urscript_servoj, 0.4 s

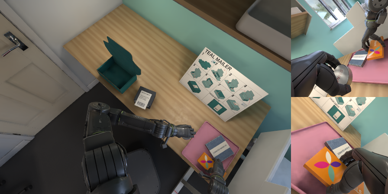R joints 22 10 -46 77 12 -50 17, 514 -5 846, 1 1 -100, 89 46 2, 63, tips 13 2 105, 17 77 105, 3 77 105, -11 77 102, -22 71 93. L joints -18 46 -19 122 9 -28 29, 421 201 954, 38 -15 -91, -85 34 -41, 48, tips 13 -10 104, 18 -70 105, 3 -71 105, -10 -65 102, -23 -66 92. Torso joints 881. Base. Camera 185 220 1736, 12 32 -94, 94 -33 1
servoj([0.3838, 0.1743, -0.7969, 1.3512, 0.2111, -0.8710, 0.2971]) # right
rq_move(56) # right
set_thumb([0.013, 0.002, 0.105]) # right
set_index([0.017, 0.077, 0.105]) # right
set_middle([0.003, 0.077, 0.105]) # right
set_ring([-0.011, 0.077, 0.102]) # right
set_little([-0.022, 0.071, 0.093]) # right
servoj([-0.3080, 0.7963, -0.3232, 2.1335, 0.1499, -0.4822, 0.4988]) # left
rq_move(104) # left
set_thumb([0.013, -0.010, 0.104]) # left
set_index([0.018, -0.070, 0.105]) # left
set_middle([0.003, -0.071, 0.105]) # left
set_ring([-0.010, -0.065, 0.102]) # left
set_little([-0.023, -0.066, 0.092]) # left
set_torso([0.881])
set_base([0.000, 0.000, 0.0000])

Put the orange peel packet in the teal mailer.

servoj([0.3749, 0.2256, -0.7742, 1.5956, 0.2251, -1.0734, 0.3217]) # right
rq_move(103) # right
set_thumb([0.012, 0.037, 0.100]) # right
set_index([0.017, 0.056, 0.104]) # right
set_middle([0.003, 0.068, 0.104]) # right
set_ring([-0.010, 0.071, 0.102]) # right
set_little([-0.023, 0.073, 0.092]) # right
servoj([-0.3090, 0.7961, -0.3227, 2.1342, 0.1493, -0.4822, 0.4988]) # left
rq_move(150) # left
set_thumb([0.014, -0.037, 0.098]) # left
set_index([0.017, -0.055, 0.104]) # left
set_middle([0.004, -0.060, 0.104]) # left
set_ring([-0.010, -0.063, 0.102]) # left
